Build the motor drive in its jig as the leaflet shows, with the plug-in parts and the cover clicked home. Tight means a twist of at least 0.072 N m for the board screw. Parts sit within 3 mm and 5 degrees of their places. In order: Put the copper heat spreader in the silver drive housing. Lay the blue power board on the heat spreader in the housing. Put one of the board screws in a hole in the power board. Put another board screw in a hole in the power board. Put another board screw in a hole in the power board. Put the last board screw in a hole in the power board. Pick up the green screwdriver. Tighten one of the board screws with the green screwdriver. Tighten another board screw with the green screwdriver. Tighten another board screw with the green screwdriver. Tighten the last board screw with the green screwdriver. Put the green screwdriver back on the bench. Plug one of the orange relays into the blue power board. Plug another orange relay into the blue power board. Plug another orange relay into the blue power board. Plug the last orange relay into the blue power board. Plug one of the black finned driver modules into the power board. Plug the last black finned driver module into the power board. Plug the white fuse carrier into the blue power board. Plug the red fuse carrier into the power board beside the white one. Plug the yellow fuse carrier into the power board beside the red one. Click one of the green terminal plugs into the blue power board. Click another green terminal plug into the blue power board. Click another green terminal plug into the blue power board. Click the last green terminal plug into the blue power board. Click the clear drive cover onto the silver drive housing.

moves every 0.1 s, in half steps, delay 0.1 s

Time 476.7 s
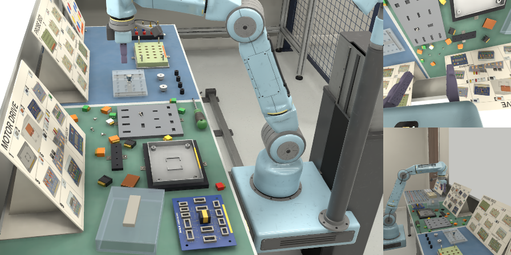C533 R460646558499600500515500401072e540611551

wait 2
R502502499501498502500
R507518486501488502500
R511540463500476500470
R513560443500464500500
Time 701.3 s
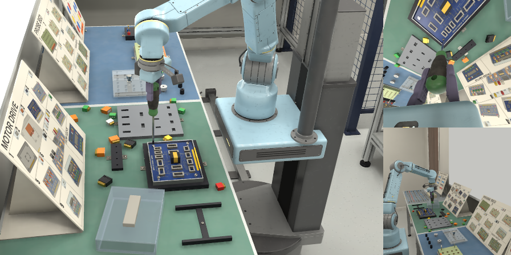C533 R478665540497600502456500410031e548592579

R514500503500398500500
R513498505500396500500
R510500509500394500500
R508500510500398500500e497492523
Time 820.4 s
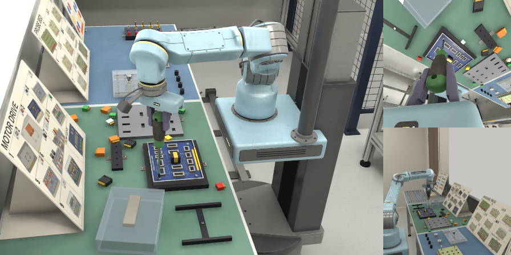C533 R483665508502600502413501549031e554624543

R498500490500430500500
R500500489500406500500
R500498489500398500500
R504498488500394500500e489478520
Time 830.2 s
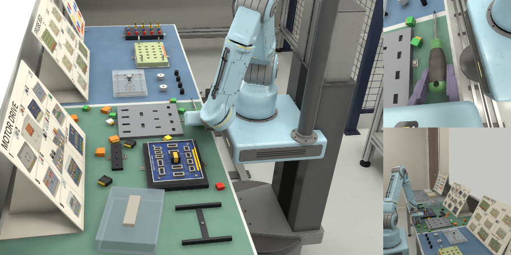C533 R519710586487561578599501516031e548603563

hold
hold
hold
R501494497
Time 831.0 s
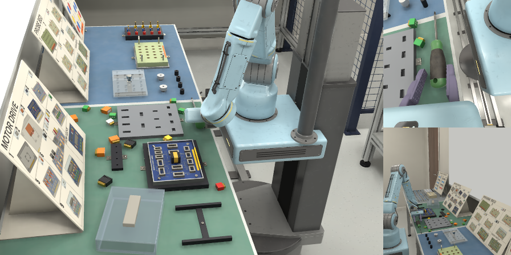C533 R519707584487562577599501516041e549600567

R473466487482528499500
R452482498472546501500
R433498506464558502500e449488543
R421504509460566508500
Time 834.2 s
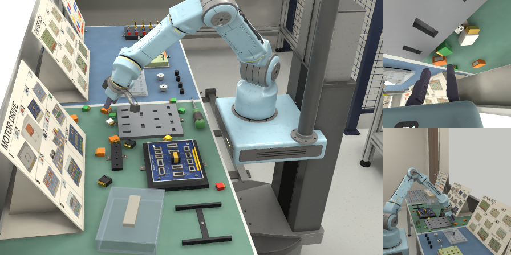C533 R438705595458588522454500411033e522608570

hold
R500506500
R497512503
R493520505
R489526505
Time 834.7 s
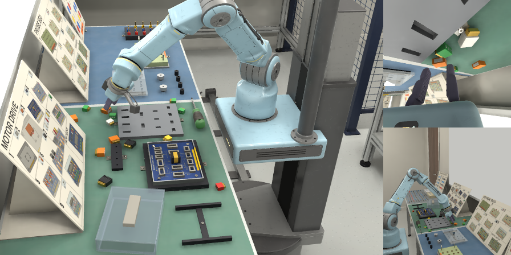C533 R438706594458588522454500411033e521609570

R491526504
R493520505
R497510503
R499502503
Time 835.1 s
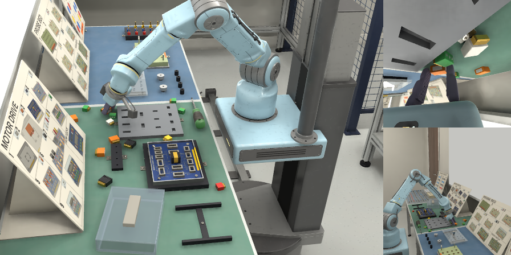C533 R436711595458588522454500411033e517612571

hold
R501500502500500500467
hold
hold
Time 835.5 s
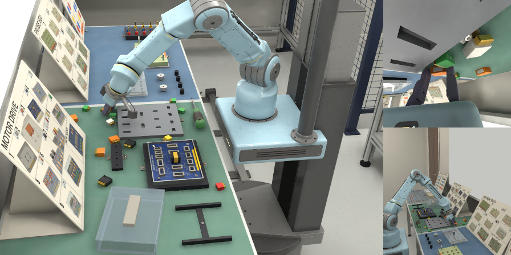C533 R436711596458588522454500411029e516612571

hold
hold
hold
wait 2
R500492500
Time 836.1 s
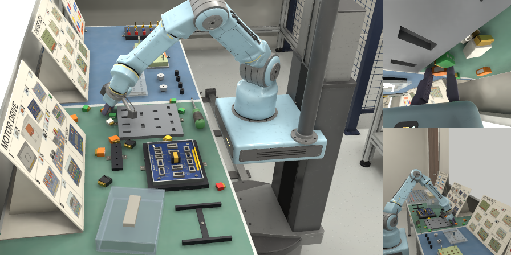C533 R436711596458588522454500411027e516612571

R502484499499502498500
R507474495498504494500
R514468488496506491500
R535476470486516478500
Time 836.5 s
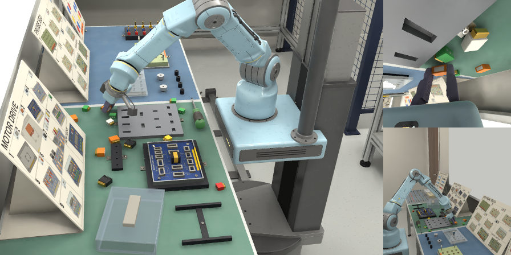C533 R437708596460589522453500412027e518610571

R557488450476526462500
R574492437468532453500
R586488425459538448500
R589488418453540448500
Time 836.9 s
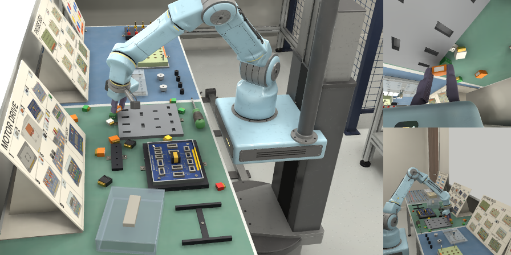C533 R448704586485598511438499421027e522607572

R587486417447540450500
R585484417443540456500e495478539
R584482415440542460500
R585480413437542463500
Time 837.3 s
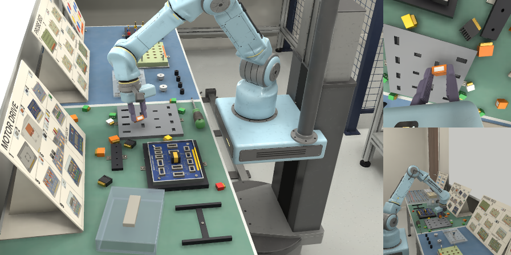C533 R467701568517595473417499444027e521602580

R579478418436540470500
R574478422436538477500
R562480431443534482500
R544492454459524489500
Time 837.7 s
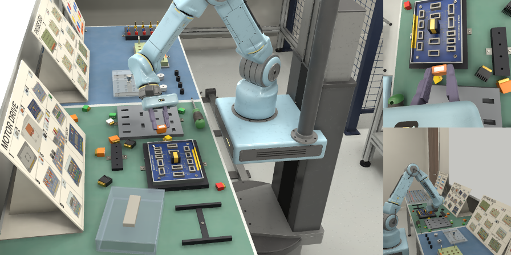C533 R484697550521566428404499471027e522598586

R526504474474516494500
R512514488e487516484
R505518496496502500500
R502512499
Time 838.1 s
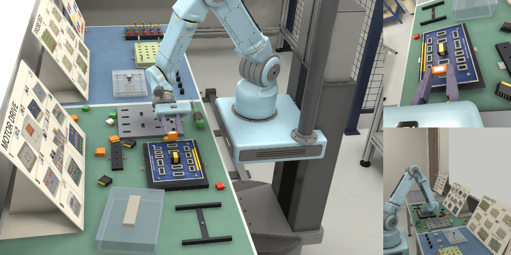C533 R490697543514548413401500484027e520600585

hold
R500500500
hold
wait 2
R500504500
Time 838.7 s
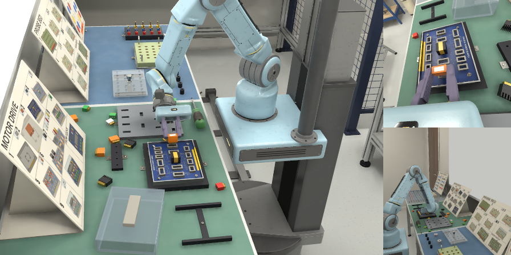C533 R490699543514547413401499484027e518601584

R500508500
R500508500500502500500
R500508500
R500510500
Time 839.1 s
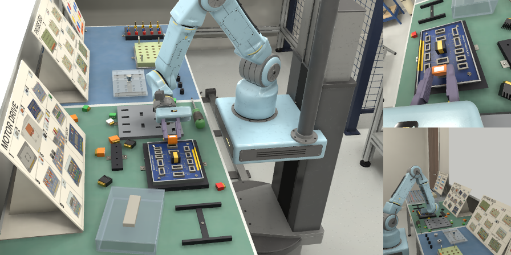C533 R490700543513547413401499485027e518602584

R500512500
R500514500
R500518500
R500518500
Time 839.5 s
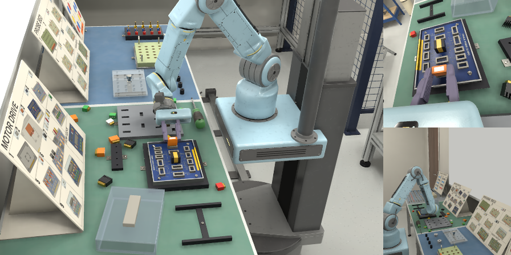C533 R490702543513546412401500485027e516603583

hold
R500512500
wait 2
R500508500
R500504500
R500502500
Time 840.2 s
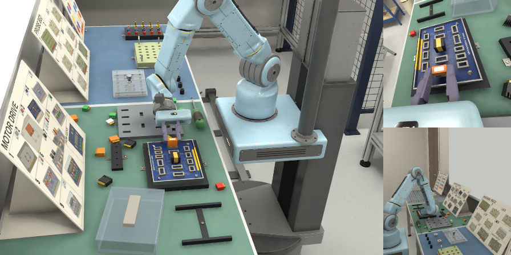C533 R490702543513546412401499485027e515604583

R500500500
hold
hold
R500500500500500500510
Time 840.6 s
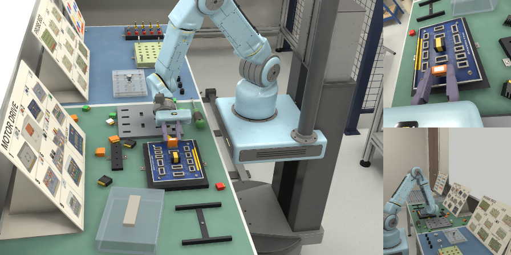C533 R490702543513547413401499485027e516604583

R500500500500500500505
hold
hold
hold
